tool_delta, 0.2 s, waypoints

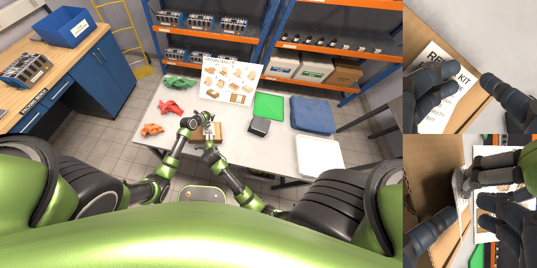R 45 754 379, 0 31 95, 0 -95 31, 19, tips 0 -21 146, 12 15 147, -12 15 147. L 58 773 479, 35 88 32, 65 -47 60, 20, tips 0 19 145, 12 -18 147, -12 -18 147. Base. Camera 868, 0 89 45, 100 0 0

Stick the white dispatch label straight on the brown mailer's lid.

R500498492500500500484t500505498i500500500m500500500 L500498503500500500505t500499500i500493502m500497501
